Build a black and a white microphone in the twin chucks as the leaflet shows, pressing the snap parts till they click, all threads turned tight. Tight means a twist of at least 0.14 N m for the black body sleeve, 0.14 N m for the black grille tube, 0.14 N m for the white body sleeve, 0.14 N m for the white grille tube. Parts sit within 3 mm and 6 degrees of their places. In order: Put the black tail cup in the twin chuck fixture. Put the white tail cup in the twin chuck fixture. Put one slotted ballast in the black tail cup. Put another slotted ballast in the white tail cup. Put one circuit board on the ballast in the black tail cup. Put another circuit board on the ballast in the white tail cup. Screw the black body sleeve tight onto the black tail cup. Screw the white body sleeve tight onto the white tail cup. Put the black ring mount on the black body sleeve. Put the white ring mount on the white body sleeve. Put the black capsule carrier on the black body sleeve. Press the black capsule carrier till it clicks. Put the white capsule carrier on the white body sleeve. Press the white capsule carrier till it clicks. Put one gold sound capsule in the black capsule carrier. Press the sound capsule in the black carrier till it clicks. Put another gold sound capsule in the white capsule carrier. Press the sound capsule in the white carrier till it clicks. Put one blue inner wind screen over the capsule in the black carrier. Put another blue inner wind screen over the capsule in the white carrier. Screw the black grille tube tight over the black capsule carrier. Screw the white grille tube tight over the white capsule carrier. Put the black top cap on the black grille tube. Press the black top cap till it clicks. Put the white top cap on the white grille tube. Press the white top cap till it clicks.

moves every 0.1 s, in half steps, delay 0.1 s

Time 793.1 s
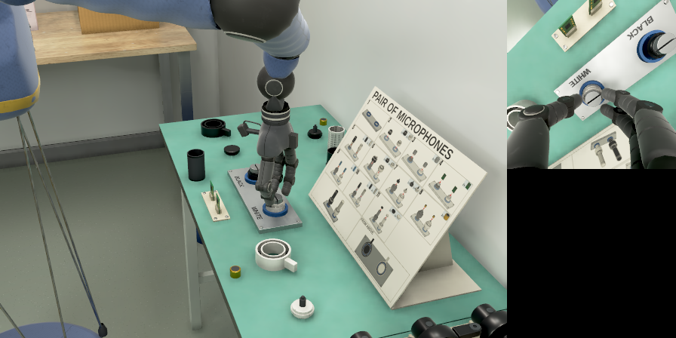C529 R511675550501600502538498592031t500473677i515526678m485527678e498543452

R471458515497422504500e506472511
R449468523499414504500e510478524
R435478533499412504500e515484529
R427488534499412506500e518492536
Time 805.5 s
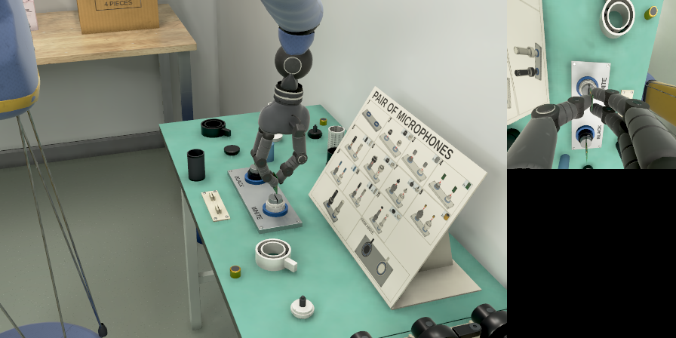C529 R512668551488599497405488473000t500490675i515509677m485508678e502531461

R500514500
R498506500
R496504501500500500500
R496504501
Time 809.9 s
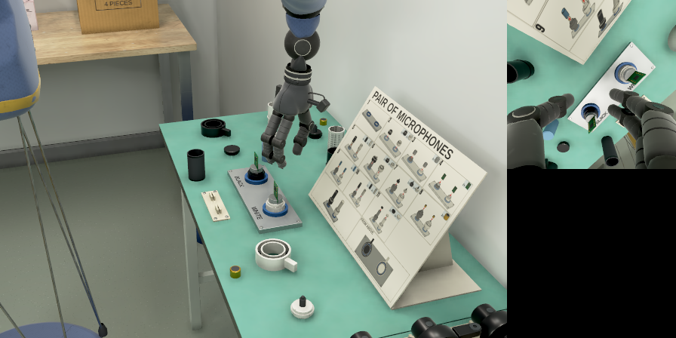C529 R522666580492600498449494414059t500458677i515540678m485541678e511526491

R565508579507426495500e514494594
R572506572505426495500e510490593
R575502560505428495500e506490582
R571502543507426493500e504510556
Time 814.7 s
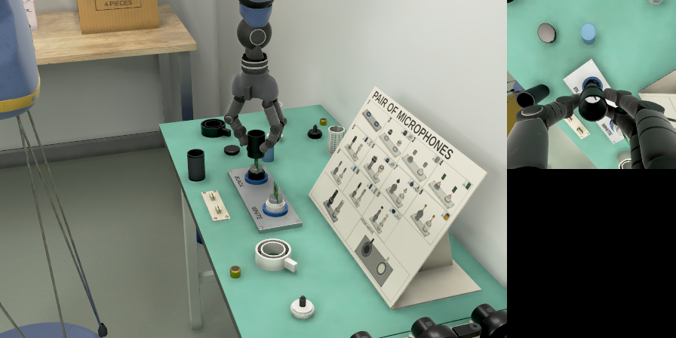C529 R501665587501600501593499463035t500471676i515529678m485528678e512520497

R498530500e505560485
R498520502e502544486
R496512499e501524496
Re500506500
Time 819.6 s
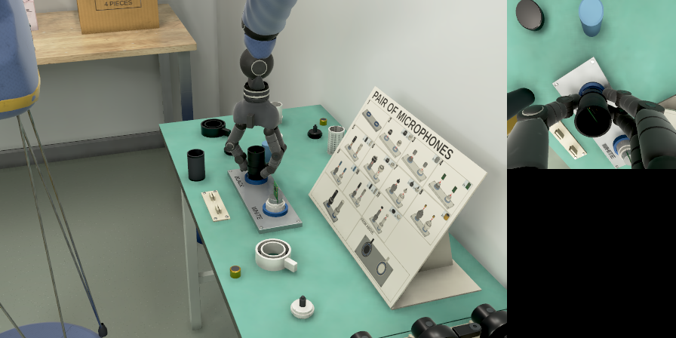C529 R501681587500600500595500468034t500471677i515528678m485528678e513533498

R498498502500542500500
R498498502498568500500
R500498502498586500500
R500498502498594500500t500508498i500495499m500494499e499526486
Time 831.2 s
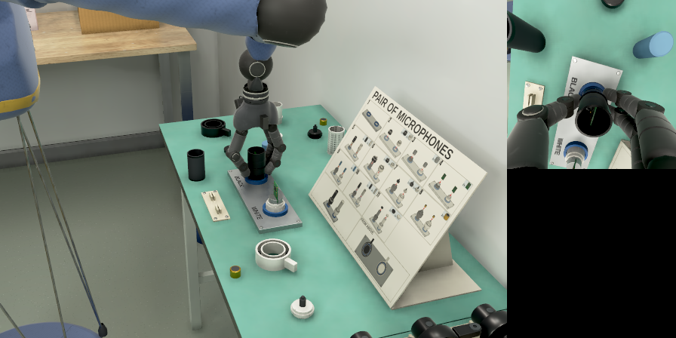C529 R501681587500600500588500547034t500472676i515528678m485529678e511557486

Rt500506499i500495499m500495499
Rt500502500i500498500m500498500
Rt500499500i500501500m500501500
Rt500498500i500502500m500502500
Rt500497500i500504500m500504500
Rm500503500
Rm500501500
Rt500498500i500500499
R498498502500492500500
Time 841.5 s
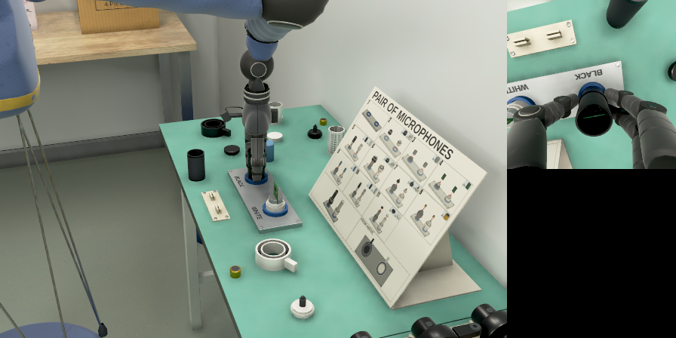C529 R501681586500600500479500598042t500467677i515532678m485532678e512549490

R500496502500402500500e503478507
R500496502502404500500
R500498502500404500500e503478509
R498498502500404500500
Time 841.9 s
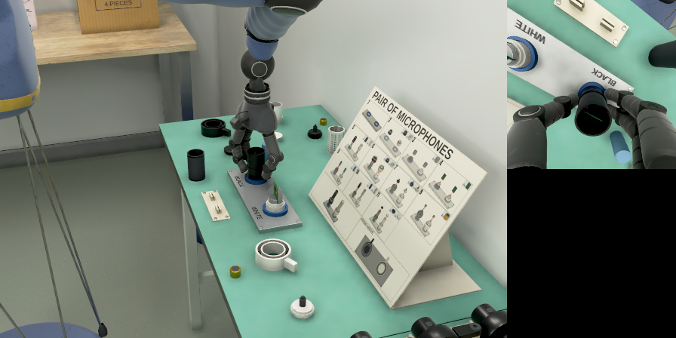C529 R502681586500600500418500558042t500467677i515532678m485532678e513545492

R499496504500402500500
R498496502502402500500
R497496504502404498500e502470513
R497496504500404498500
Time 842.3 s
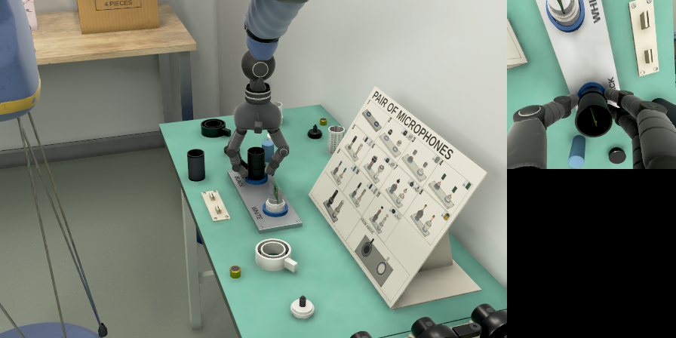C529 R502681587500600500401500487042t500467677i515532678m485532678e513539495

R497498504500404500500
R496498501500404500500e501482508
R496496501502404500500
R496496501502404500500e501472518
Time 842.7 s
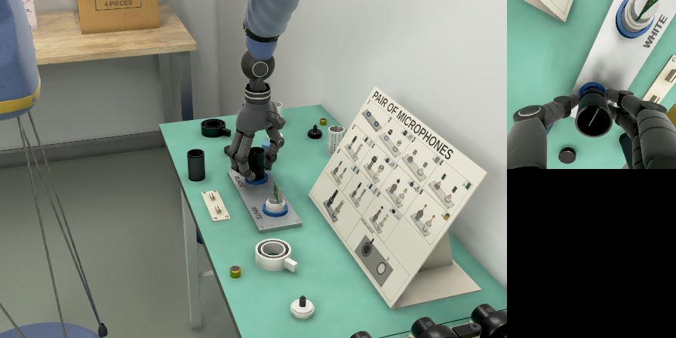C529 R502681587500600500435500424042t500467677i515532678m485532678e513534498

R498498502500404500500
R497498504500402498500
R493498503502402500500
R496496499502402500500e498478512
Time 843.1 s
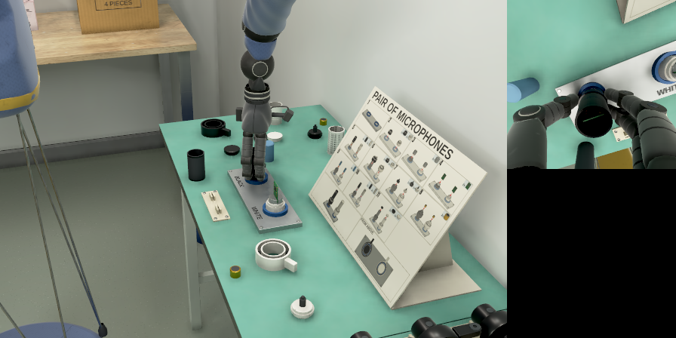C529 R502682588500600500504500400042t500467677i515532678m485532678e514528503

R496498499500404500500
R496496499500404500500e498474522
R496496501502416500500
R498496500500452500500
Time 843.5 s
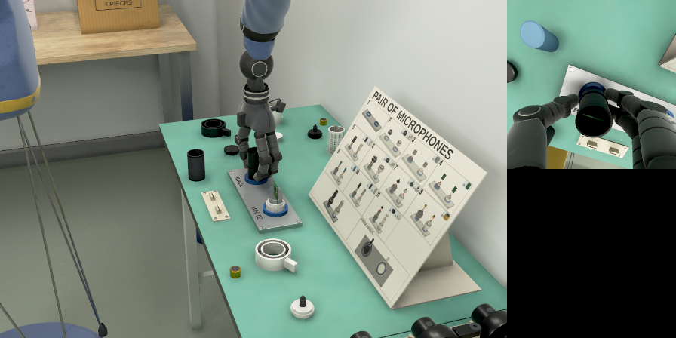C529 R501681587500600500569500428042t500467677i515532678m485532678e513522507

hold
R498498502
hold
hold
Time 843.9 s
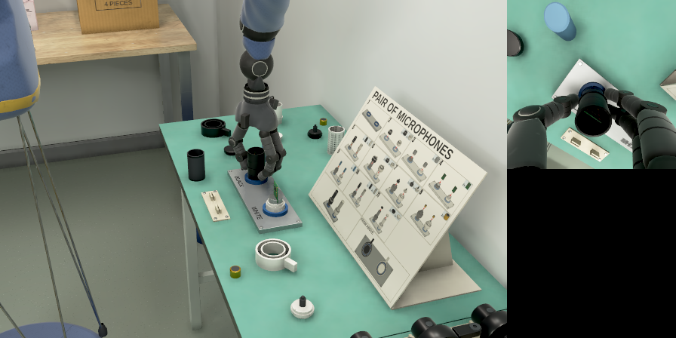C529 R501681587500600500578500438042t500467677i515532678m485532678e513522508

Rt500502500i500498500m500499500
Rt500505500i500495500m500496500
R498498500t500505500i500495500e501516482
Rt500505500i500499500m500496500e502520480
Rt500501500i500498499m500500501
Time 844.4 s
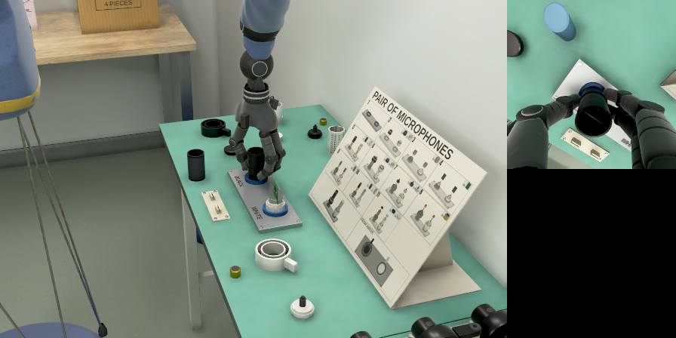C529 R501682587500600500578500437036t500471677i515529679m485529678e513524506

Rt500504499i500496499m500499500
Rt500507498i500493498m500496499
Rt500508497i500492498m500494498
hold
Rt500508497i500492498m500494498
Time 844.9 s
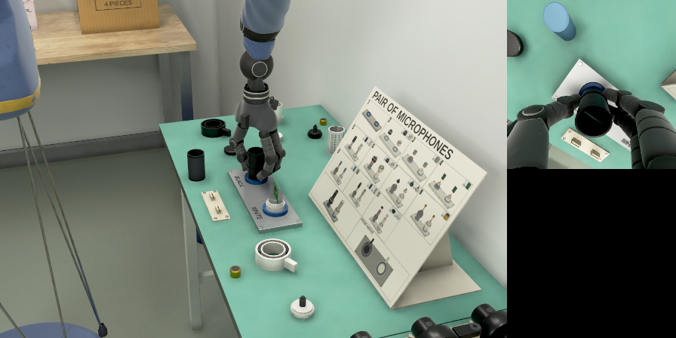C529 R501682587500600500578500437034t500472676i515528678m485529678e513524506

Rt500508498
R498496502500522498500e501534470
R500496502500550498500e502578443
R500498500500570500500e499590437
R500498500500580500500
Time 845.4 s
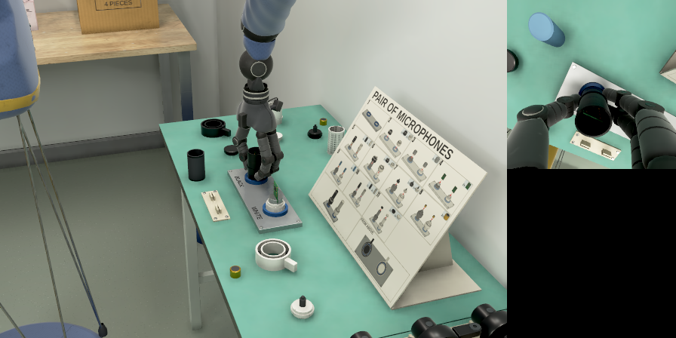C529 R501682587500600500554500416034t500472677i515528678m485528677e513536497

R500498502498582500500
R500498502498586500500
R500498502500592500500
R500498500500596500500
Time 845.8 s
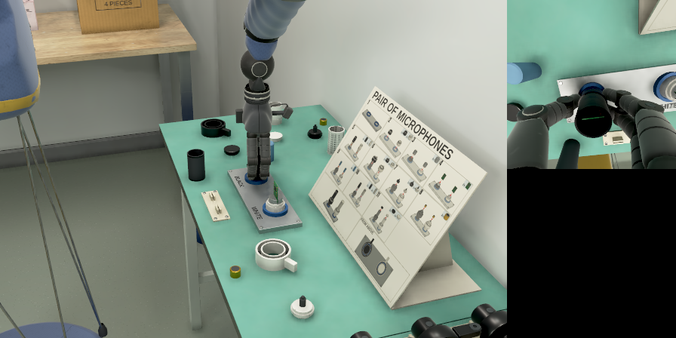C529 R502682587500600500491500400034t500472677i515528678m485528677e513543493

R500498500498596500500
R500498500498594500500e498520489
R500500500498594500500
R500498498498594500500
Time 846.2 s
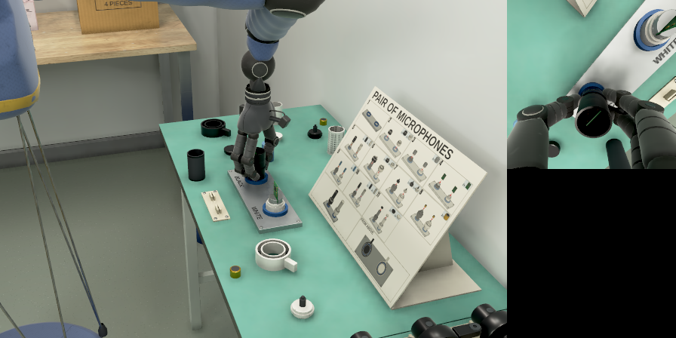C529 R502682587500600500427500431034t500472677i515528678m485528677e512548491

R498498498498594500500e497522485
R498500498500590500500e498504498
R498498498498588500500
R498498500498590500500e499512496
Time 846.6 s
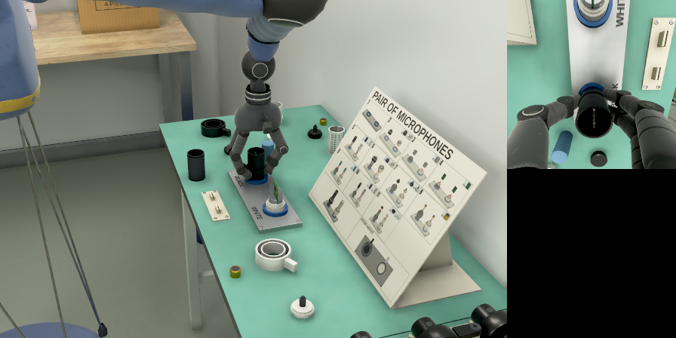C529 R502682587500600500400500494034t500472676i515528678m485529677e512551489

R496498499498594500500
R496498499500594500500
R496498499500594500500e495522485
R496498499498594500500
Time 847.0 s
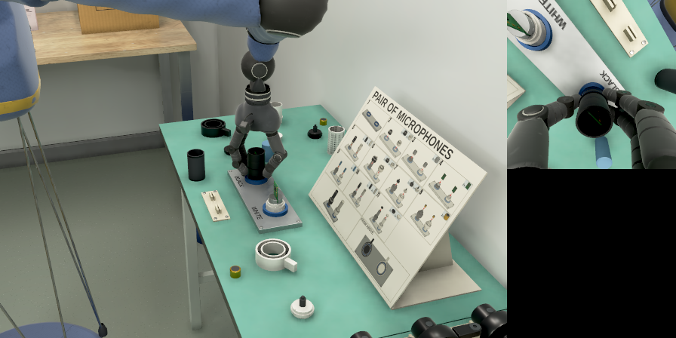C529 R502682586500600500421500561034t500472676i515528678m485529677e511555487

R496498499498596500500t500507498i500494499m500495499e496520489
R496498499500596500500t500508498i500494499m500494499
R498498502500596500500e496520491
R500498502500596500500m500492499
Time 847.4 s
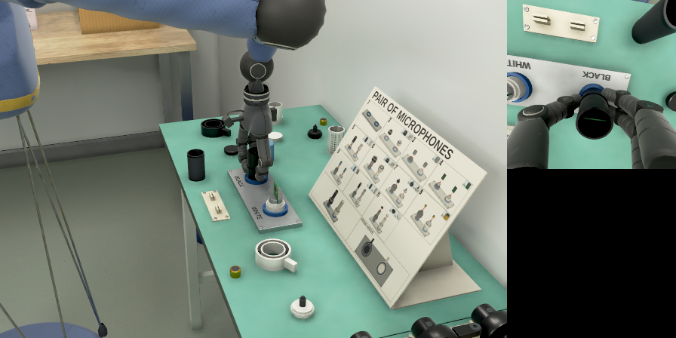C529 R501682586500600500472500596033t500473676i515527678m485530678e510558485

R499498504498596500500e497516493
R498498502498596500500
R500498502498588500500e500498498
R498498502500574500500e504478503
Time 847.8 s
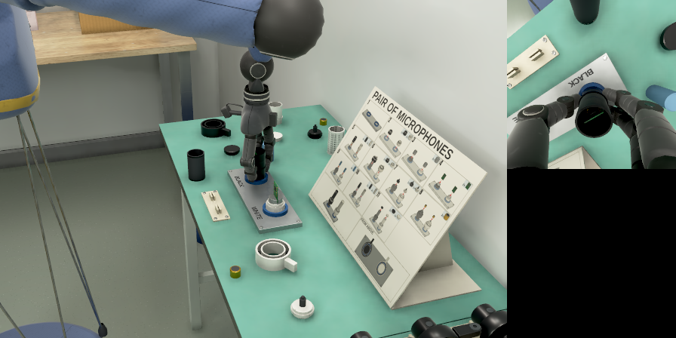C529 R501682586500600500548500588034t500472677i515528678m485529678e510561485

R498498502500556500500
R496498501500536500500i500493498m500496498
R498498502500522500500
hold
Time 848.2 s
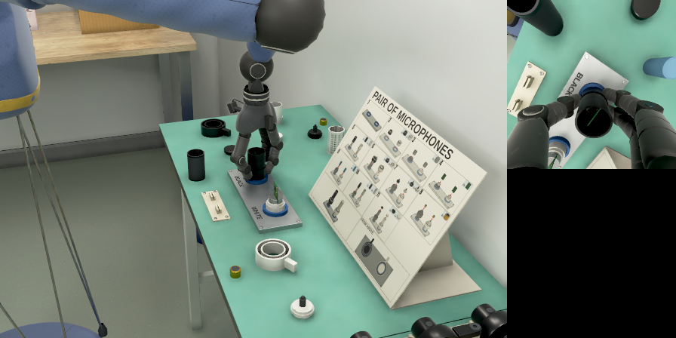C529 R501682587500600501572500570033t500472677i515527678m485529678e510560485

hold
Rt500506498i500496499
Rt500502500i500499500m500498500
Rt500499500i500501500m500501500
Rt500498500i500502500m500502500
R498498500498500498500t500497500i500503500m500504500
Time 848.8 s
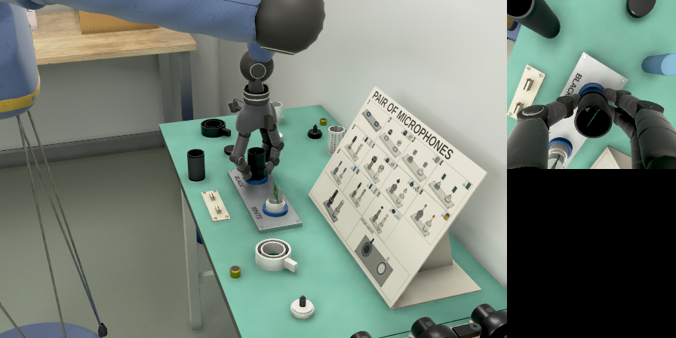C529 R501682587499600501573500569037t500470677i515529678m485530678e510560485

Rt500496500i500504500m500505500
Rt500488499i500512499m500512500
Rm500508500
Ri500507500
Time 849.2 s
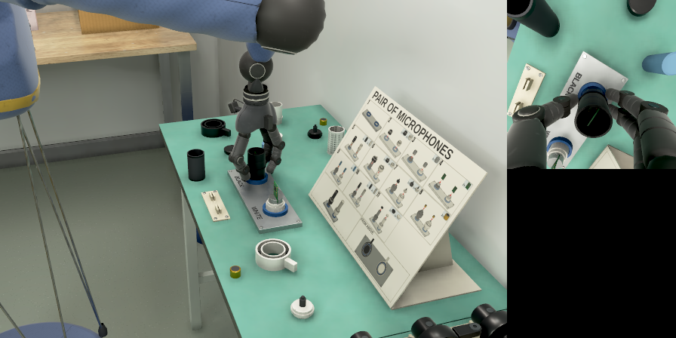C529 R501682586500600500573500569056t500460676i515538678m485539678e510560486

Rt500498500
R498494502
R498478502e501484494
R498460502e505456497
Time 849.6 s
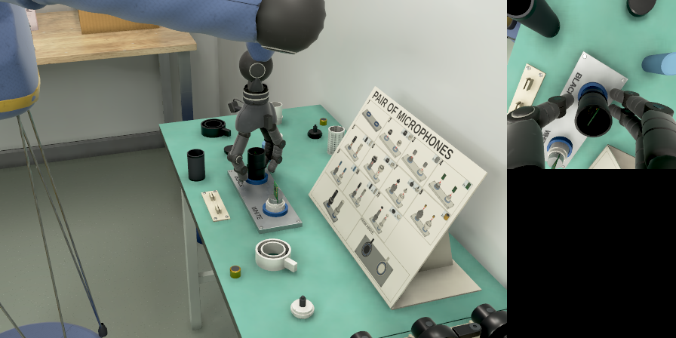C529 R501680586500600500573500569060t500458676i515540678m485540678e510558486

R498438500e506432501
R497422506e504430499
R501420529500496502500
R506428556500492502500
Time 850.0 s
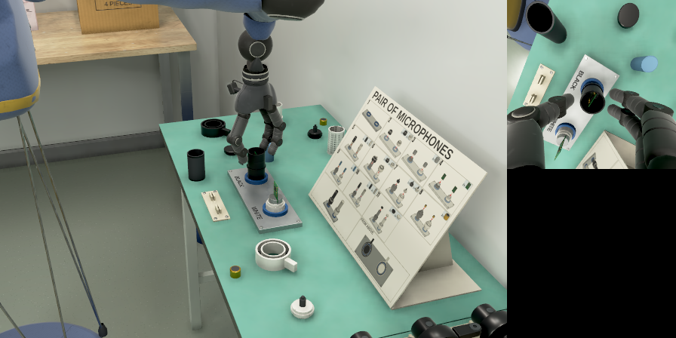C529 R501666589500600501572499570059t500458676i515540678m485540678e512544487

R513454588500488502500e514444590
R514482612500486500500e516452617
R517494621498484500500e513482618
R515500619500484500500e506504611
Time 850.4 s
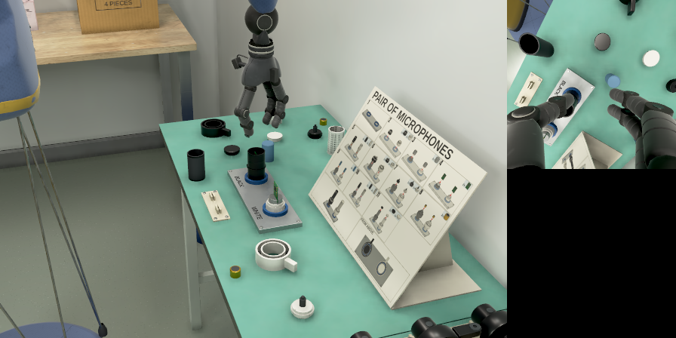C529 R505660611499600500564501577059t500458676i515540678m485540678e515536510

R515502619502484498500e501508608
R514508614500482498500e497514607
R515504619500480498500e492506612
R515510619502480498500e486508611
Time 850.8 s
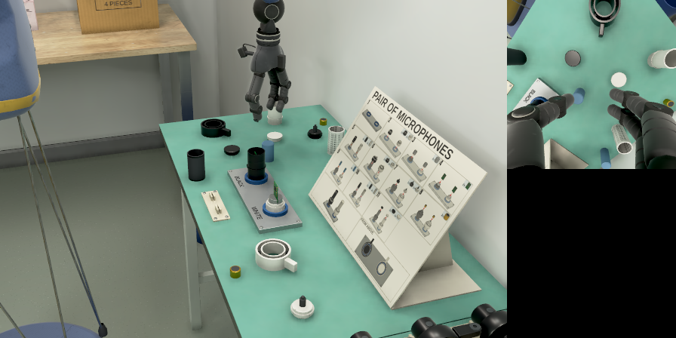C529 R509661636499600499553501585059t500458676i515540678m485540678e514537536

R515510619502482498500
R514512616500482498500
R513514610502482498500
R514516602502484498500e470518598
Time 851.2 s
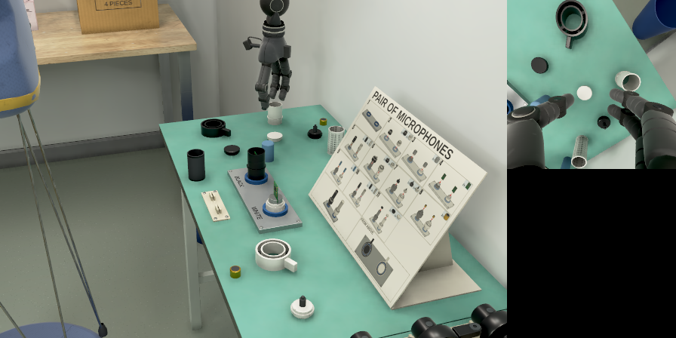C529 R513664662499600499541501591059t500458676i515540678m485540678e509540561

R511518583503486496500e471514584
R506518566503486496500
R505518541502488498500
R502520523500490498500
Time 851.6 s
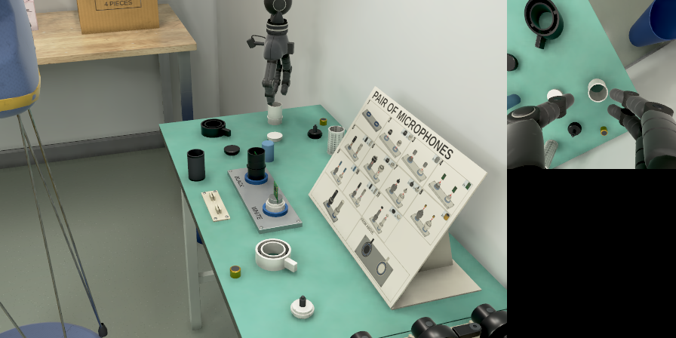C529 R516669677499600500531501595059t500458676i515540678m485540678e504542576

R500512510
hold
hold
hold
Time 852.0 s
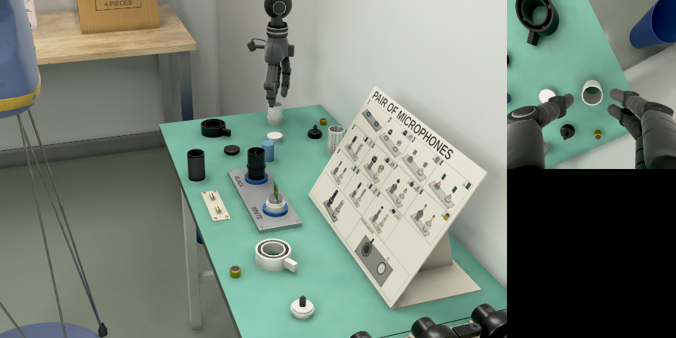C529 R516670678500600500529500596059t500458676i515540678m485540678e503543578

R496518501t500505500i500495500m500495500
R495540503
R496548501t500505500i500495500
R496542501t500505500i500495500m500495500
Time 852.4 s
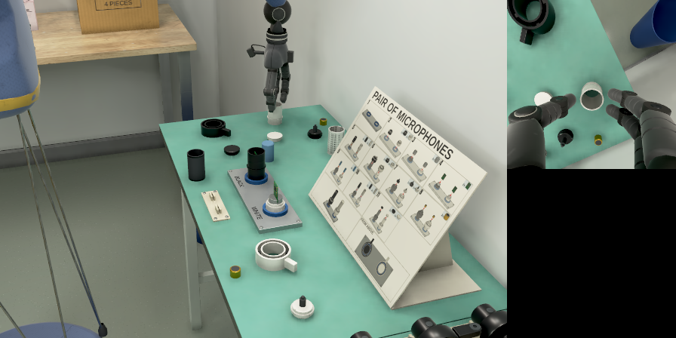C529 R516678678500600500529500596051t500463676i515536678m485536678e502548579

R496528499t500505500i500495500m500495500
R496516499t500505500i500495500
R498506500t500505500i500495500m500496500
Rt500505500i500495500m500496500
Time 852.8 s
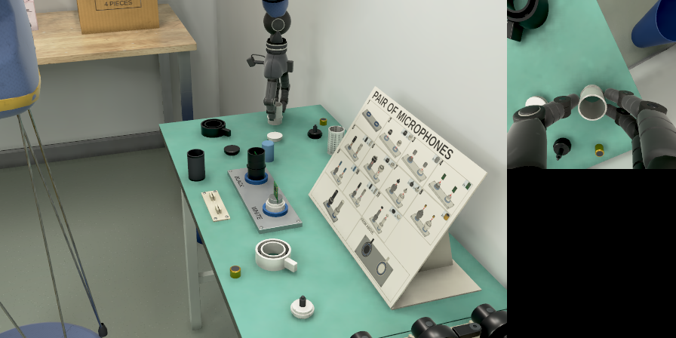C529 R516682678500600500529500596040t500469676i515531678m485531678e502552579

Rt500505500i500495500m500496500
Rt500499500i500499500m500496500
R496496501500494500500t500501500i500499500m500499500e495494503
R496486499500464500500t500504499i500496499m500498500e496474511
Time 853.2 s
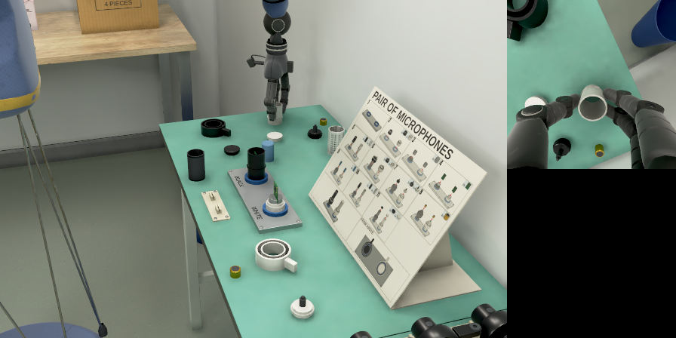C529 R516682678500600500527500596037t500469677i515529679m485528678e502551580

R497476495500434500500t500507498m500498499
R498466477502420500500i500495498m500497499
R496462457502418500500e514438470
R498460435500418500500
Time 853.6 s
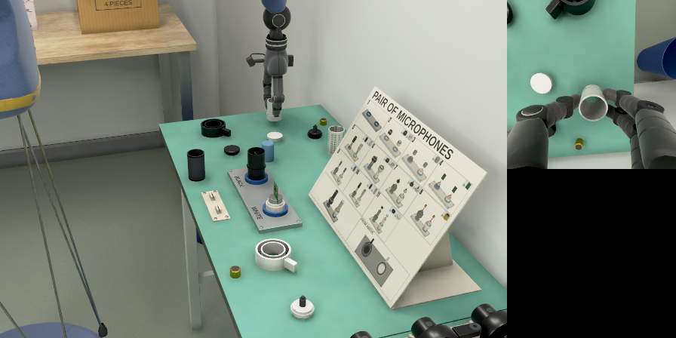C529 R515676673500600501472500596035t500471676i515528678m485529678e504539576

R496460420500418500500i500495499
R496460408500418500500e518426436
R495460402500418500500
R494462399500418502500e519450416
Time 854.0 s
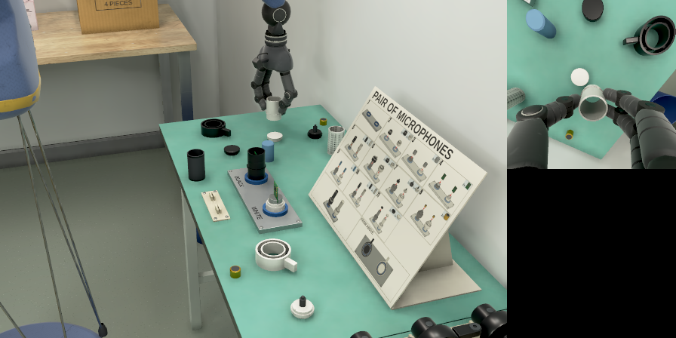C529 R515668654501600501421500561035t500471676i515528678m485528678e507521562

R494464397500418502500e521468406
R494468395498418500500e514460413
R494470395498418500500e503444425
R494472397500418502500e496438430
